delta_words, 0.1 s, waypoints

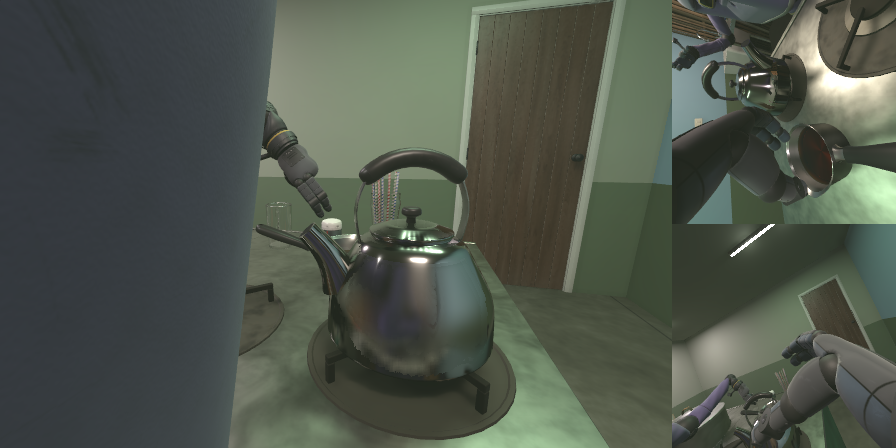R 262 -107 18, -76 22 61, 51 -39 77, 83, tips 17 -11 104, 26 92 107, 7 92 107. L -41 91 601, 46 81 36, -42 -16 89, 51, tips 17 -7 106, 26 -74 107, 7 -74 107. Camera 247, 0 22 98, 100 0 0

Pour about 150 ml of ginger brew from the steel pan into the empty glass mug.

R right 1 near 1 tipaway 0 L left 9 down 15 away 10 tipaway 3 cw 4 tipleft 1 open 1t500500500i500500500m500500500
